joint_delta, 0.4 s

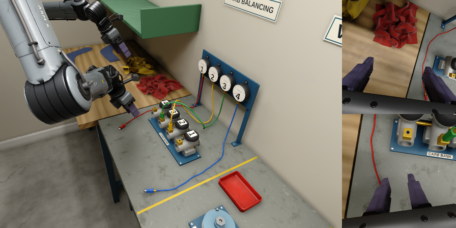R joints 6 37 -70 103 11 -61 -134, 315 -126 930, 41 3 -91, 30 -95 10, 34. L joints -14 24 -18 122 -33 -70 -107, 384 164 1069, 45 -11 -89, 12 -98 18, 94. Torso joints 786. Base. Camera 92 -834 1506, 39 67 -63, 88 -47 4

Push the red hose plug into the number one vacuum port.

R418352754433130384540500 L500500500500499500500500 B500500500
